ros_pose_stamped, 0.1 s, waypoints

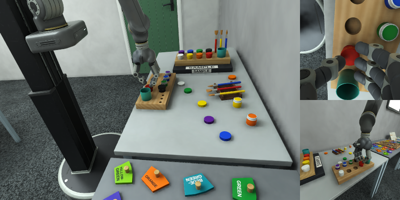R 473 -80 94, 0 0 -100, 98 -18 0, 15, tips 0 -20 176, 30 17 178, 0 18 178, -30 20 178. Base. Camera 549 -961 530, -8 84 -53, 99 0 -14
pose: {position: {x: 0.4726, y: -0.0801, z: 0.0940}, orientation: {x: 0.767, y: 0.642, z: 0.001, w: 0.000}}
gripper: {position: 0.0153}
thumb: {thumb_x: 0.0000, thumb_y: -0.0202, thumb_z: 0.1757}
index: {index_x: 0.0303, index_y: 0.0174, index_z: 0.1783}
middle: {middle_x: 0.0000, middle_y: 0.0183, middle_z: 0.1780}
ring: {ring_x: -0.0303, ring_y: 0.0198, ring_z: 0.1777}
base: {forward: 0.0000, left: 0.0000, turn_left: 0.000}

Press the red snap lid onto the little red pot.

pose: {position: {x: 0.4727, y: -0.0807, z: 0.0926}, orientation: {x: 0.767, y: 0.642, z: 0.001, w: 0.000}}
gripper: {position: 0.0065}
thumb: {thumb_x: 0.0000, thumb_y: -0.0166, thumb_z: 0.1757}
index: {index_x: 0.0303, index_y: 0.0124, index_z: 0.1782}
middle: {middle_x: 0.0000, middle_y: 0.0133, middle_z: 0.1780}
ring: {ring_x: -0.0303, ring_y: 0.0158, ring_z: 0.1778}
